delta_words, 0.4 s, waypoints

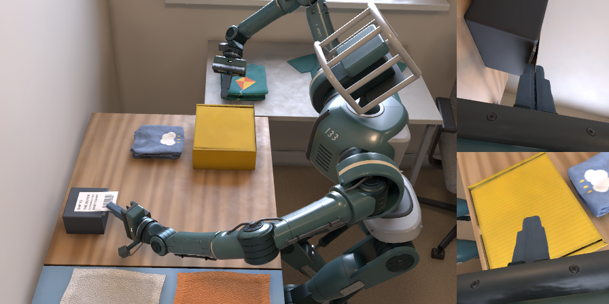R 17 1053 1508, -19 62 -76, -97 1 25, 0. L -297 1139 1052, -78 6 62, -8 -100 0, 0. Base. Camera 1220, 2 66 75, 100 -3 0

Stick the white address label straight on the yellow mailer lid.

R right 0 open 1 L right 5 up 8 tipaway 0 close 1 B500500500
